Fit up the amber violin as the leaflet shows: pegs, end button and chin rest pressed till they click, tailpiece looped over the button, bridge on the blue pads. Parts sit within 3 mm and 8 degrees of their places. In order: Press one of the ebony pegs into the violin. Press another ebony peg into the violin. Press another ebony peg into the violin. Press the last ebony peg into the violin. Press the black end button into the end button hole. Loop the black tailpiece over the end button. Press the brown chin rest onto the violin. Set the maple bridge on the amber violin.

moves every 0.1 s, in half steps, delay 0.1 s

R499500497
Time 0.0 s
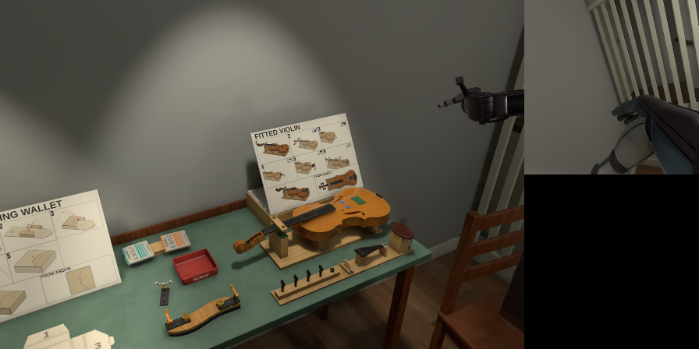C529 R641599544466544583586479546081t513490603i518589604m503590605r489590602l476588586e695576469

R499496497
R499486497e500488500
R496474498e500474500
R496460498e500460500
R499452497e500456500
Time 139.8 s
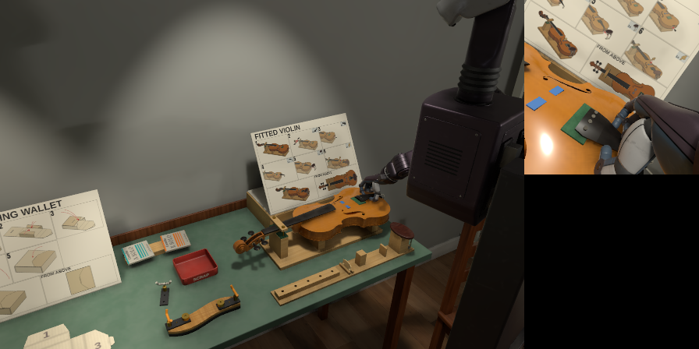C529 R592700566481598490453500588016t514519591i514558592m505537555r492535549l482535544e661617529

R492502494
hold
R498502499
Rt501502499i500495497
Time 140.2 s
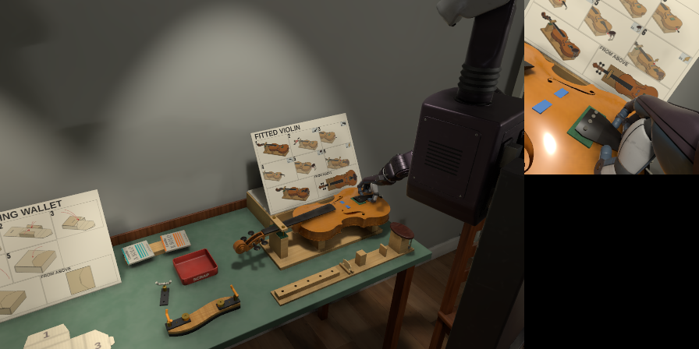C529 R591700566481598490453500588016t514519591i514558592m505537555r492535549l482535544e661617529

hold
hold
Rt500501500i500497500
Rt499500500i500500501
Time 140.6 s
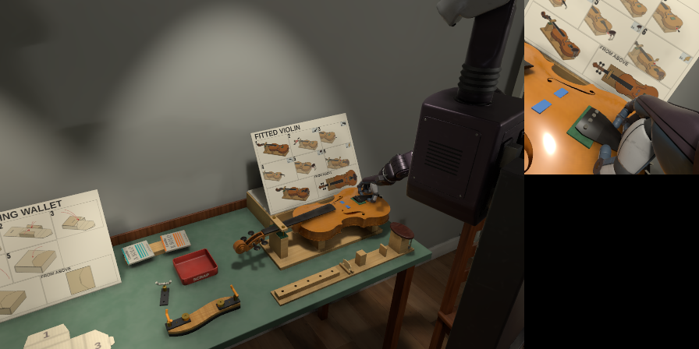C529 R591700566481598490453500588016t515519591i514558591m505537555r492535549l482535544e661617529

Rt499498500i500502501
Rt499496500i500504500
Rt498491501i499511499m500500502r500500502l500500501
Rt499486507i499520509m500500504r500499504
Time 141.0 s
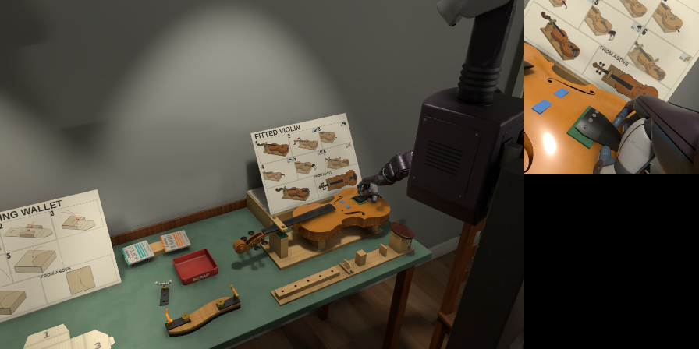C529 R591700566481598490453500588023t514514591i514564592m505537555r492535549l482535544e661617529

Rt499483512i499523512m500500505l501498503
Rt498480511i500516511m500500505r500500503
Rt498484505i500512504r500500502l500500503
Rt501485501i501502500m500500502l500500502
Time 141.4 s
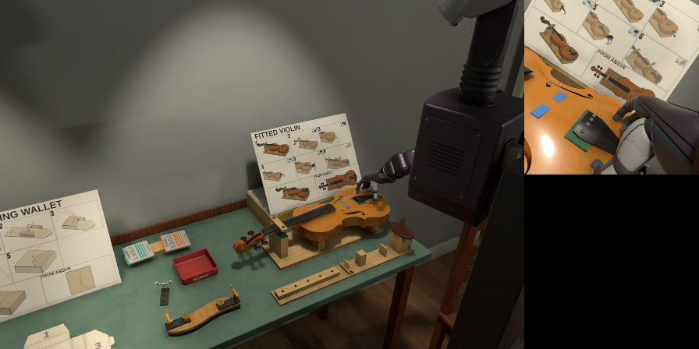C529 R591697566480598491453499588044t513505605i513586604m505537561r492534553l482533547e661616530

Rt501484497i500501500m500500501r500500502
Rt501485496m500500501l500499502
Rt500490496l500500501
Rl500500501
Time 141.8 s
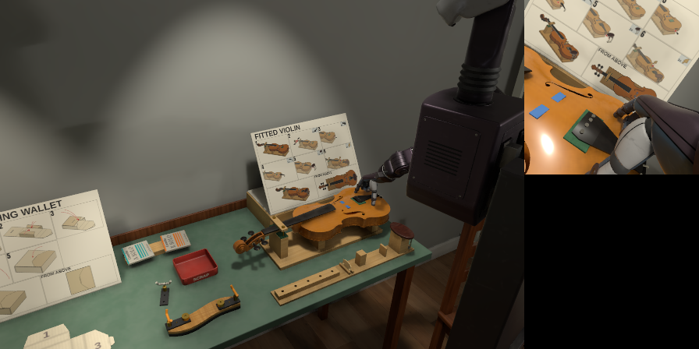C529 R591699566481598489452501588062t514489603i513590604m505537562r492534555l482533549e661616529

R499510497t500499499i499496501r500499501
R499504497t501502501
R499494497t499504502i500495502
R500480496t499506502i500495502
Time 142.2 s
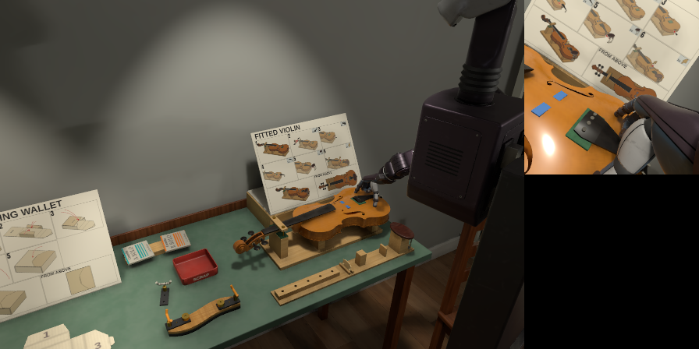C529 R591698566481598490452500588063t514487602i513589604m505537562r492533556l482533550e662616529

R500466496500498500500t500507502i500495502
R502458492503496499500t501502501i500499500
R508464484510488498500i500501500
R511476472518476495500t499498500i500503499
